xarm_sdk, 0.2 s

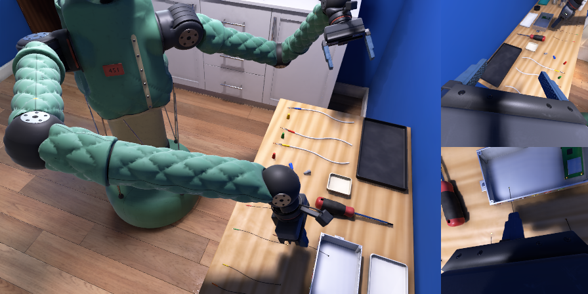R 919 255 33, 29 29 -91, 70 -71 0, 0. L 543 638 228, 84 -21 -50, -38 -89 -26, 110. Camera 1165 -62 758, -63 26 -73, 40 92 -1
right.set_servo_cartesian([919.0, 255.2, 33.4, -179.9, -24.2, 44.7])
right.set_gripper_position(0)
left.set_servo_cartesian([542.8, 637.6, 227.5, -152.2, -55.4, -46.6])
left.set_gripper_position(850)

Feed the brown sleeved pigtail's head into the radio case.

right.set_servo_cartesian([929.2, 265.6, 30.4, -180.0, -24.3, 44.7])
left.set_servo_cartesian([542.6, 637.7, 227.6, -152.1, -55.5, -46.7])
